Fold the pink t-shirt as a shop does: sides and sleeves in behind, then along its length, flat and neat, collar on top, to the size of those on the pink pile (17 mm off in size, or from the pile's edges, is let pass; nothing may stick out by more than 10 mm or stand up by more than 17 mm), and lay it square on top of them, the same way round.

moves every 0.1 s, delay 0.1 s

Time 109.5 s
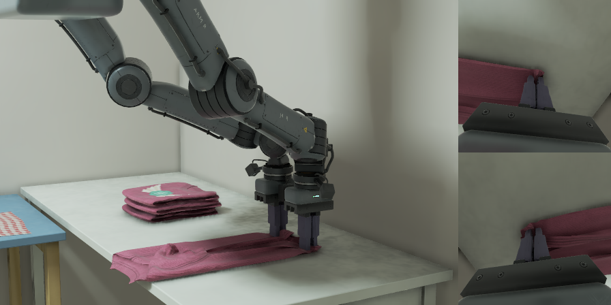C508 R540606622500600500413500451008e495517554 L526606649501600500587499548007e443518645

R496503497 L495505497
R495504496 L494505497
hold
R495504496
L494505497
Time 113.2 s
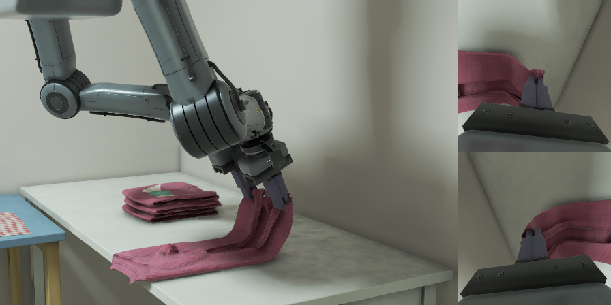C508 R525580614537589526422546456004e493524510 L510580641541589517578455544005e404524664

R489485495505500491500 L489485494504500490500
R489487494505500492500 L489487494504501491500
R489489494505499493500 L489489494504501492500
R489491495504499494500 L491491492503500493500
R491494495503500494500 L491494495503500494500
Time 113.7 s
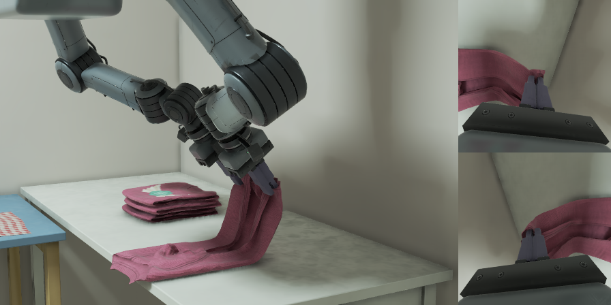C508 R519572611551578536431562462004e513511506 L505572637557579524569439538005e410510685

R496497496 L493498500
R499500498 L497500501
hold
hold
hold
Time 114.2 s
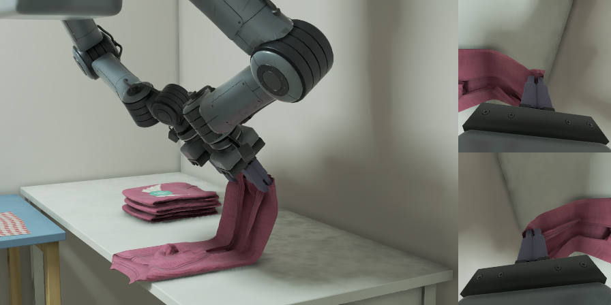C508 R517570609555575538435566463004e521504510 L502570636561575526566434537005e417504690

hold
hold
R500500501 L501500500
hold
hold
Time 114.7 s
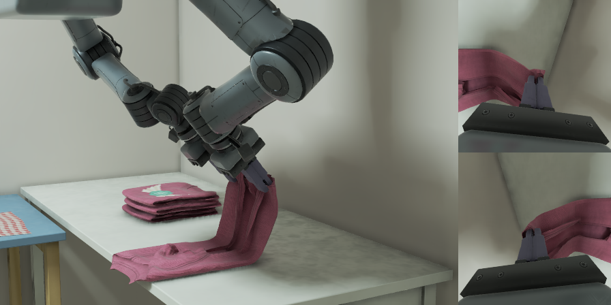C508 R517570609555575538435566463004e521504510 L502570636561575526566434537005e417504689

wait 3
L500500500 B499500500
B492500500
B480500500
B465500500
B453500500
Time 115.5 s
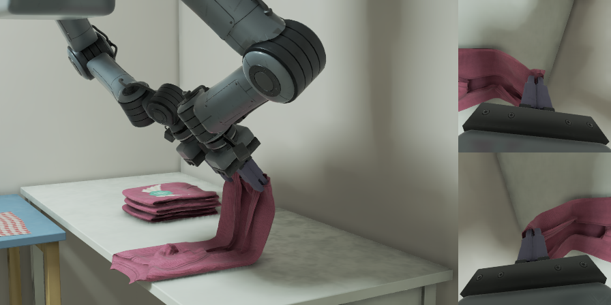C508 R515570608555575538435566463004e517504508 L500570635561575526566434537005e414504688

B445500500
B442500500
B442500500
B446499500
B454499500
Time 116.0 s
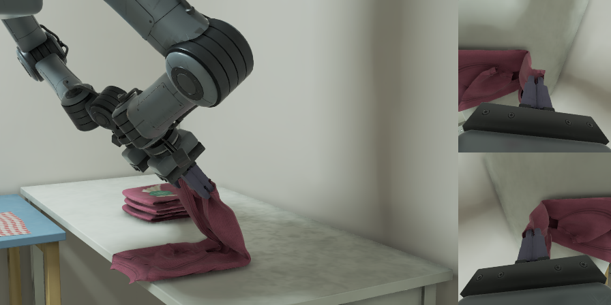C508 R485570592554575538435566463004e492504494 L470570618561575526566434537005e388504673

B466500500
B480500500
hold
hold
hold
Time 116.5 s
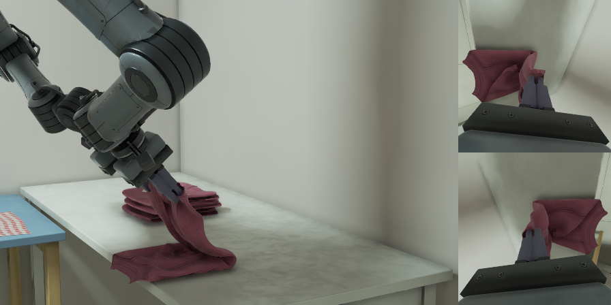C508 R474570585555575538435566463004e478504487 L459570612561575526566434537005e374504665

hold
hold
hold
hold
R500500500 L500500500
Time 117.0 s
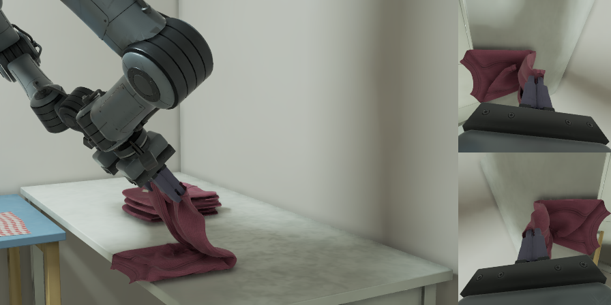C508 R475570586555575538435566463004e478504487 L460570612561575526566434537005e375504666

hold
hold
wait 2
Re491509497
Re483516494
Re481517495
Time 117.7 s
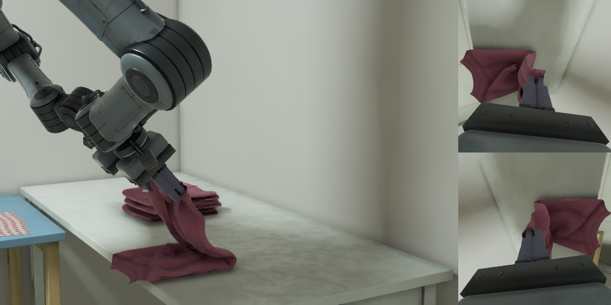C508 R475570586555575538435566463004e477506486 L460570612561575526566434537005e374504666

Re480516497
Re477518496
Re475518496
R500500500e472518496
Re469518497
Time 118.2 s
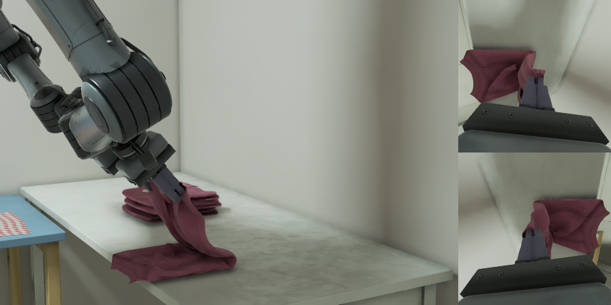C508 R474570586554575538434566463004e464516482 L459570612561575526566434537005e374504666

Re467518497
Re464517498
Re461516499
Re459514501
Re457513503
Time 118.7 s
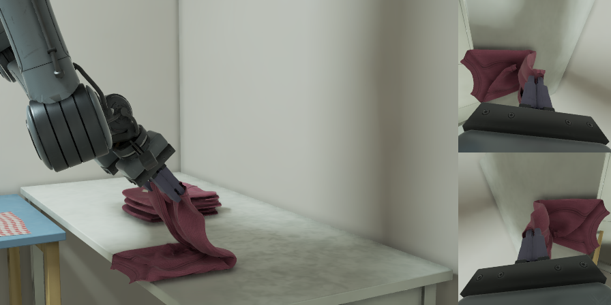C508 R474570586554575538434566463004e444525481 L459570612561575526566434537005e374504666

Re455511505
R499503499501500498500e464507503 L499503498501500499500
R497507498502500496500e481502498 L497507497502500497500
R496510496502501495500 L496510496503500495500
R495512496503501495500 L495513497504499495500
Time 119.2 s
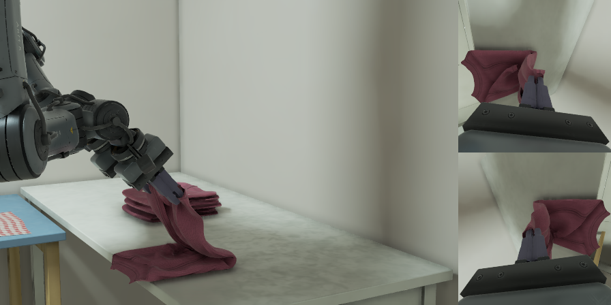C508 R474572585556573539436568464004e425530481 L459572611562574527565433536005e379503666

R493515496503500494500 L494515497504499494500e534498483
R492517495503500493500 L493516496504499493500e527507476
R492518495504500493500 L492518496505499493500e517517471
R491519496504500493500 L492519496505499493500e505523470
R491519496504501493500 L492519495504499493500e487529473
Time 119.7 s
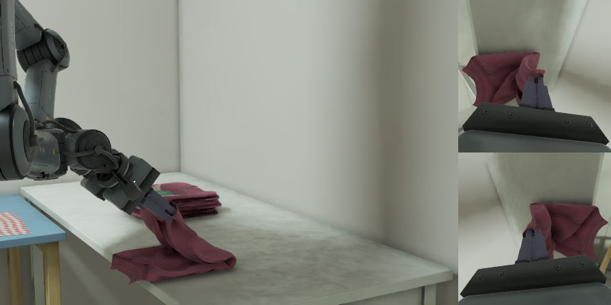C508 R470580583565564542444577469004e422529478 L455580610570564532556423531005e394504656

R491520496503501493500 L492520495504499494500e471532475
R491521496503501493500 L491521496504499494500e468529477
R493520496503501494500 L492520497504499494500e472524477
R494519496502500495500 L494519498503499495500e477518480
R496517497501500496500 L495517497502500496500e481513484
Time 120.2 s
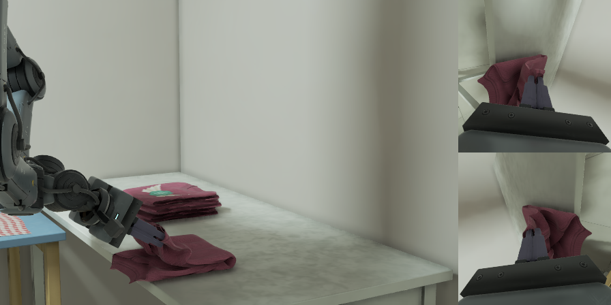C508 R466590581572553545454585474004e417530479 L451590607576553538547415526005e382519642

R497515498501500498500 L496515498e485510487
R497514499501500499500 L497514499501500499500e488508489
R498512500501500499500 L498512499501500498500e491506490
R499510499501500499500 L499510499e492505491
R499507499 L499507499
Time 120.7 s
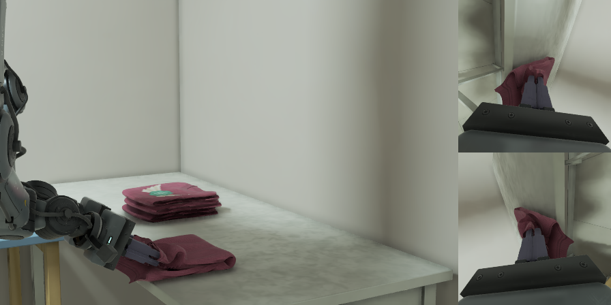C508 R464599579575548546458588477004e415531483 L449599606578548540542412523005e374525635

hold
hold
hold
hold
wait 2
R501502500500500499500 L500502500
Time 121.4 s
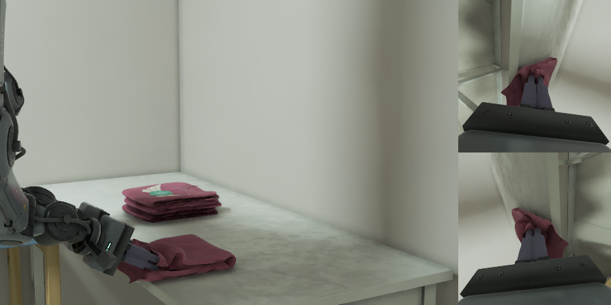C508 R463601579575547546459588477004e415531483 L449601606579547540541412523005e373525634

R501504500 L500504501e494503496
R500505501 L500505500e492504495
R500506500 L500506500e494503495
R501505500 L500506500
R501504500 L500505501
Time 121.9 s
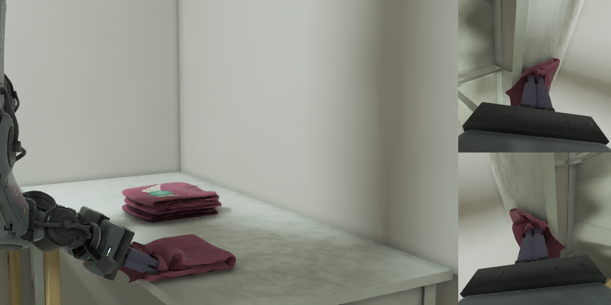C508 R464604579575547546459588477004e414531485 L449604606579547540541412523005e370527632

R499503499 L499503500
R497502498 L498503499
R496502497 L496503498
R494502496 L494503497e493503497
R493502496 L493503496500500501500e490503496
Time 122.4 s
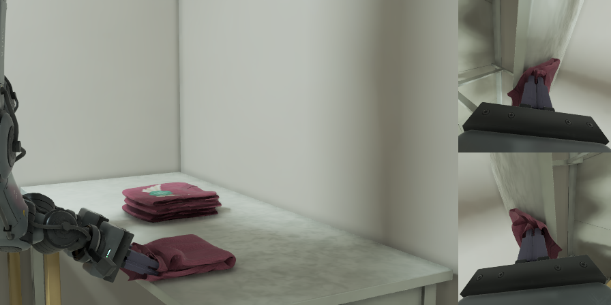C508 R463604579576546546460589478004e414531485 L448604606579546540540411523005e370527631

R492502496 L492503496e491502496
R493502496 L492503497e492502497
R494502497 L494503497e492502498
L495503498
R497502498
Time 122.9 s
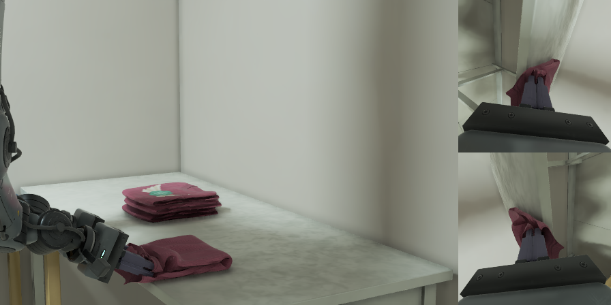C508 R461604578576546546460589478004e413531484 L447604605579546540540411522005e365528629

hold
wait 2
R497500498500500499500 L496501499500500499500
R496498497501500497500 L496499498501500498500e494502494
R496496497502500496500 L496497498502500497500e492503491
R497495498503500495500 L497495498503500495500e493503490
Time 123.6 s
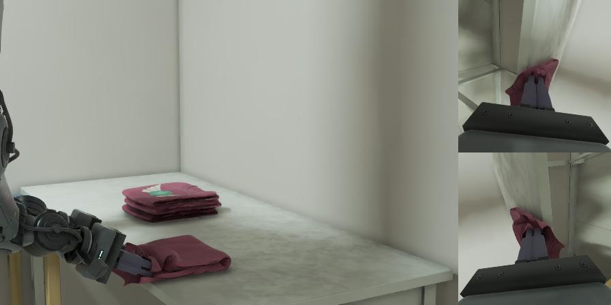C508 R460603577577543547462590478004e412531484 L445603604580544541538410521005e364529628

R498494499503501494500 L498493499503500494500e494503489
R498493499503501494500 L498494500503500494500e494502490
R498494500503500495500 L498495500503500495500e495502490
R499496499502500496500 L499496499502500496500e495502492
R500497499501500498500
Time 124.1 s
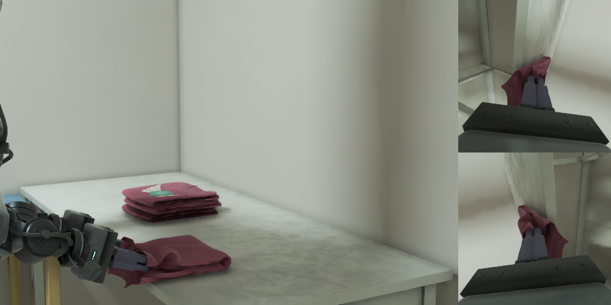C508 R459600577581533549471594484004e410531486 L444600604584533543529406516005e360530623

L500499500501500499500
hold
hold
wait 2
R500500500500500500520 L500500501500500500519
hold
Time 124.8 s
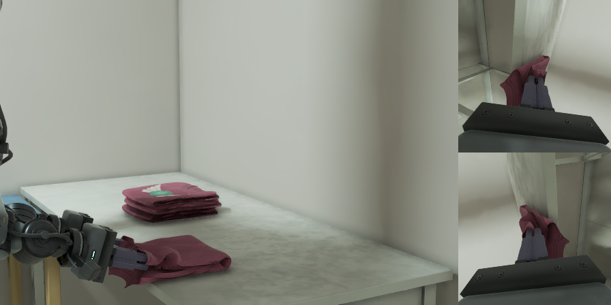C508 R459600577581532549472595484004e410531486 L444600603585532543528405515005e360530621

hold
hold
hold
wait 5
R499500500501500499500 L498500499
R496500498 L495500497500500499500
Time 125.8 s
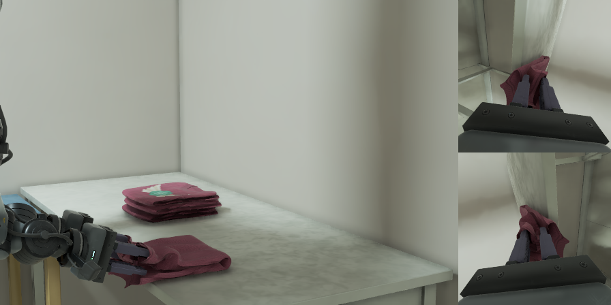C508 R459600577581532549472595484024e410531486 L444600604585532543528405515024e360530621

R492501496501499499500 L492500495501500498500e491501492
R490500494501499498500 L490500494501501498500e488502490
R489500493501500497500 L489500494501501498500e488501490
R487500494502500497500 L489500494501501497500e488501489
R487501494502499498500 L488500493501501497500e486502486
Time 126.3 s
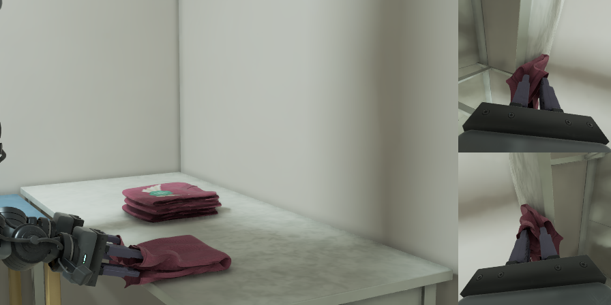C508 R455600574582528550476596486024e407530486 L440600601586529543525404514024e355531618

R487501492502499497500 L487500492502501497500e486501485
R488500492502499496500 L487501492502501496500e487501483
R487501494502499496500 L487501494502500496500e488501482
R488501494502499496500 L487501494502500496500e490500481
R489501494502500496500 L489501493502501496500e494499482
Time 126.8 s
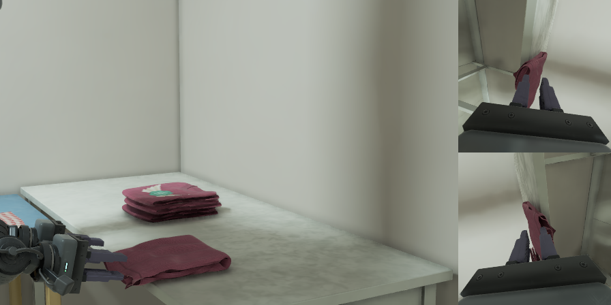C508 R448600570582521552482598489024e403530487 L433600597588521542519402510024e348531609

R490502494502500497500e487498507 L490502494502501497500e496499484
R491501496502499498500e487498504 L491501496501500497500e496499485
R494501496e491498502 L493501497501500498500e497499489
R497501498500500499500e496499502 Le499500495
hold
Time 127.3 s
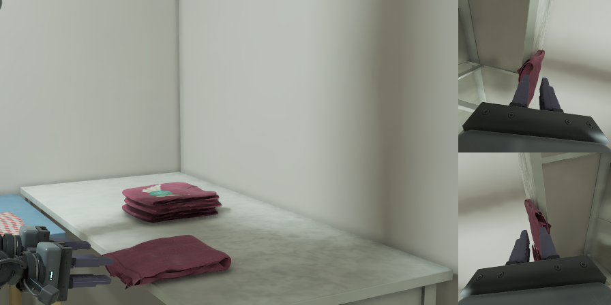C508 R443601567583515554487599492024e397529489 L428601594590515542513401507024e345531601

hold
hold
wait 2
R501500500
R501500499
hold
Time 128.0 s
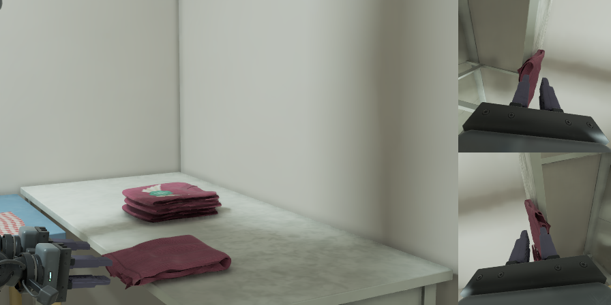C508 R443601567583515554487599492024e396529490 L428601594590515542513401507024e345531601

hold
hold
R500502501501499500540 L500503500500501499540
R500505501501497499540 L501505500500502499540
R500507500501497499540 L501506499500503499540e501500494
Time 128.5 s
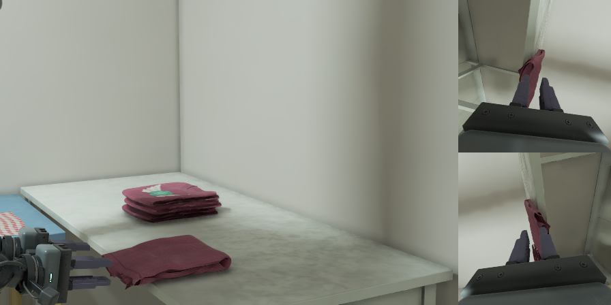C508 R443601567583515554487599493024e397529490 L428601594590514541513401507024e346531600

R501507500501496499540 L501507500501504498540e501499491
R501507501502496498540 L501508500501505498540e505500488
R502508501502496498540 L503508500501505498540e509500488
R503508503502495498527 L505507501501505497530e512500486
R504507502502494498500 L504507501500505497500e513500485
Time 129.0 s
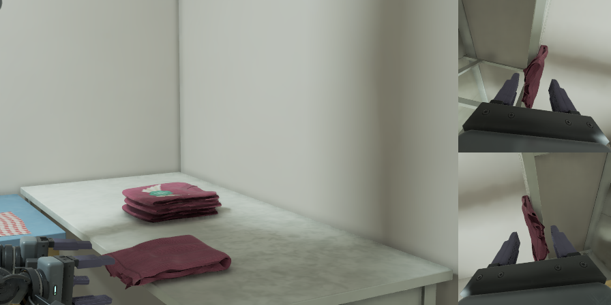C508 R443606568578510561491599495064e397530495 L429606595594510534509401504068e348531595

R504506502501494498500 L505506501500505498500e515499486
R504505502501495498500 L504506502501505498500e515498488
R504504503502495499500 L504504503501505498500
R505503503502496499500 L504503502500504498500
R506502503501497499500 L506502503500503499500e502501504
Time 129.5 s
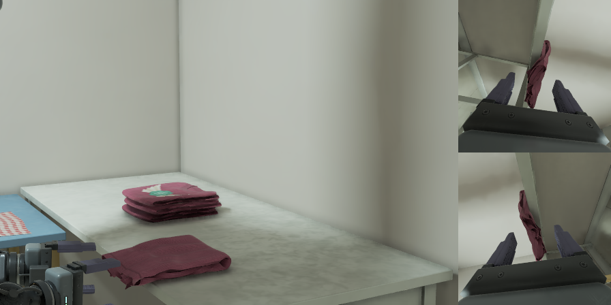C508 R445608569572506569495600497077e400530501 L431608595597506526505400503076e355530589

R508501505500498499500 L508501504500502500500e499501508
R509501506500498500500 L509501506500502500500e500502509
R510501506500498500500 L511501506500502499500e501502508
R512501505500498500500 L512501506501502499500e503501507
R512501505500498500500 L512500506e506500506
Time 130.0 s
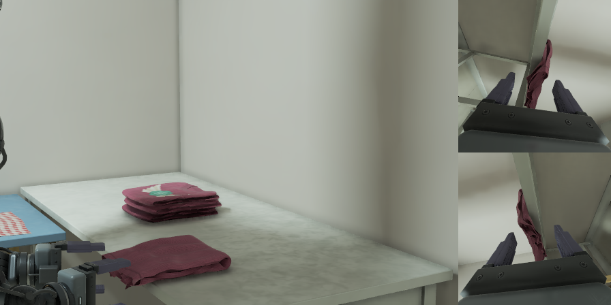C508 R450609572569504572496600498077e404531503 L436609598598504521503400502076e356531592

R511500506 L511501506500502500500e507500505
R510500506500499499500 L510501506
R508500506 L509500506500501500500
R508501505500499500500 L507500504500501500500
L504501502
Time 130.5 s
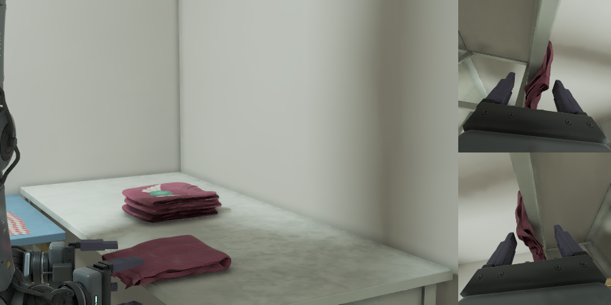C508 R456609575567503574497600498077e407531505 L442609601598503518503400502076e359531595

hold
hold
R500500500
R501499500500500500494 L500499500500500500494
R501498500 L500498500
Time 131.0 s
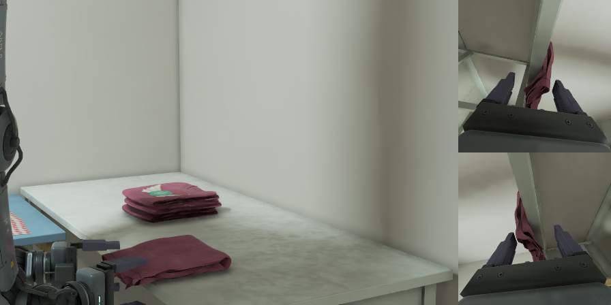C508 R457609576567503574497600498077e408531505 L442609602598503518503400502076e360531595

R500497500 L500497500e491501508
R499495500500500500494 L500495500e488502511
R499495500 L499495500500500500494e488501511
R499496499500500500494 L499496499e491501509
R499496500 L499497499500500500494e493500506
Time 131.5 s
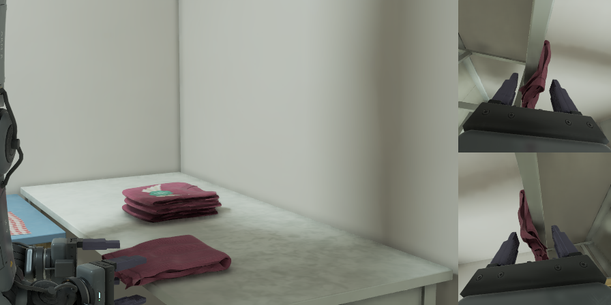C508 R457607575567504574497600498061e409532501 L442607602598503518503400502064e355532599

R499497499500500500494 L499497499e495500505
R499498499 L498497499500500500494
R498499499501499500494
L499500500500500500494
R500500500500500500494
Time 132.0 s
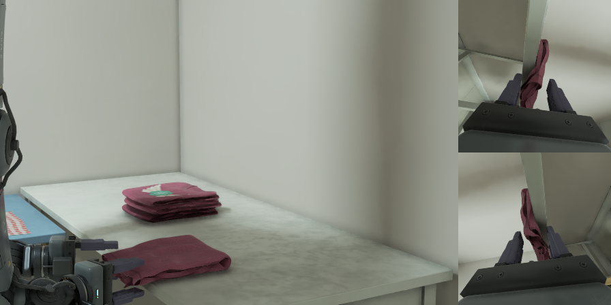C508 R456606575567503575497600499049e410532498 L442606601598504518503400502052e353532602

L500500500500500500494
R500500500500500500494
R500500500 L500500500500500500494
R500500500500500500494
L500500500500500500494
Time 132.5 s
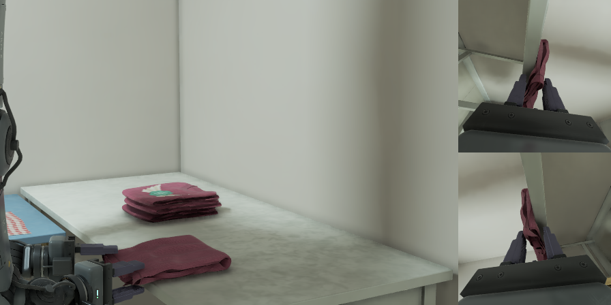C508 R456606575566503575497600499031e410532498 L441606601598504518503400502034e353532602

R500500500500500500494
L500499500500500500494
R500500500500500500494
L500500500500500500494
R500500500500500500494
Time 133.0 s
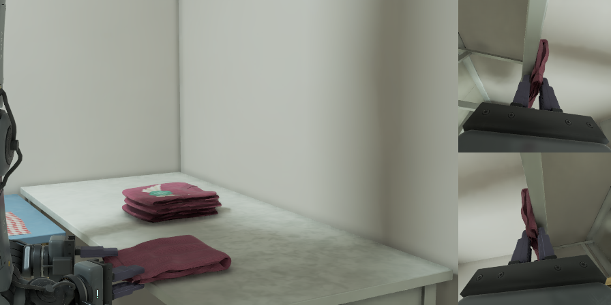C508 R456606575566503575497600499019e410532498 L441606601598504518503400502017e352532602

L500500500500500500494
R500500500500500500496 L500500500
L500500500500500500497
R500500500500500500497
L500500500500500500497
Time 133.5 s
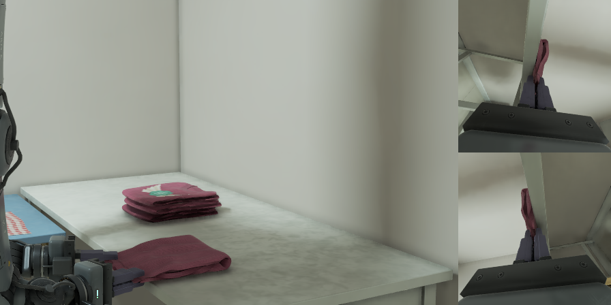C508 R456606575566503575497600499007e410532498 L441606601598504518503400502008e352532602

hold
hold
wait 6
R500497500e500497502 L500497500e501497498
R500490500e500490502 L500490500e501490498
R500482500e500483501 L500483500e501483499
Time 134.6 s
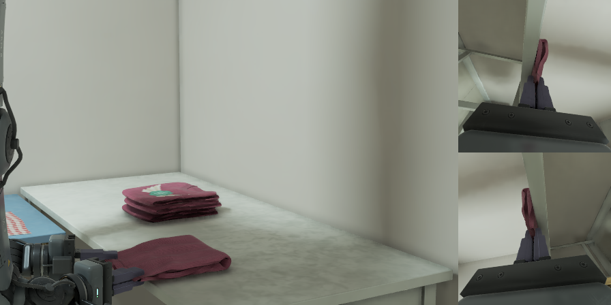C508 R456605575566503575497600499007e410531498 L441605601598504518503400502007e352531602

R501476500e502480495 L500477500e497479504
R501472500e505479488 L500472500e493479510
R500475499e503479492 L500475500e495479507
R499479499e500480500 L500479500e500480500
R499480500e498480503 L500480500e502480497
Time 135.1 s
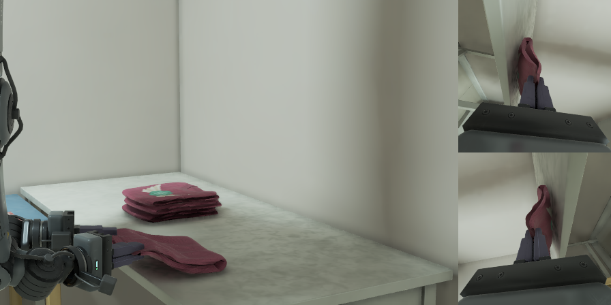C508 R456593575566503575496600499007e412521494 L441593601598504518504400502007e350521605

R500481501e498479504 L500481500e502479496
R500485500e495479512 L500485500e507480489
R500492500e496487512 L500492500e507487489
Re498496505 Le503496495
hold
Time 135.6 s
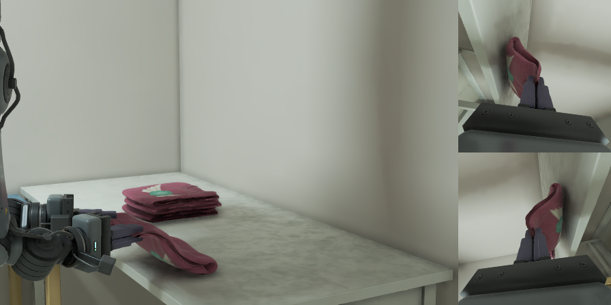C508 R456585575566503575496600499007e410510498 L441585601598504518503400502007e353510602

hold
hold
hold
hold
R503495501499500502500 L502495502499500501500
R502492500497500505500 L501492501497500504500
